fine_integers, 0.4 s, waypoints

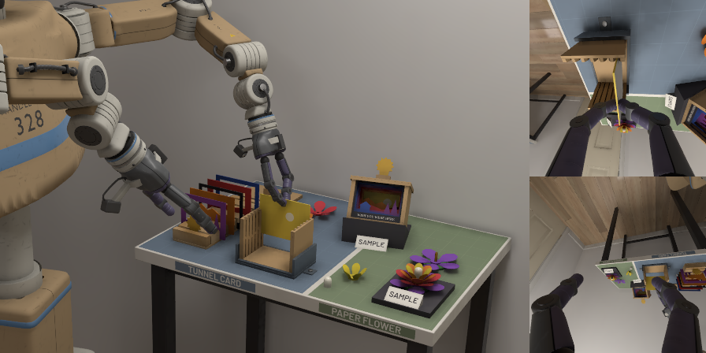R 404 -142 266, 46 44 -77, -77 64 -9, 102, tips 0 -60 146, 0 59 147. L 478 314 134, 36 -25 -90, 34 93 -13, 0, tips 0 7 145, 0 -6 146. Base. Camera 784 -1397 807, -19 92 -34, 98 21 3
40446,-14195,26590,-10844,22243,2754,10186,0,-5960,14629,0,5886,14670,47843,31406,13442,4315,26866,-2720,0,0,717,14531,0,-615,14630,0,0,0

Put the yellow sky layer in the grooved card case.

40428,-14212,26587,-10840,22243,2771,10238,0,-5979,14625,0,5924,14664,47842,31406,12421,4319,26851,-2721,0,0,-168,14130,0,836,13922,-2,0,-1
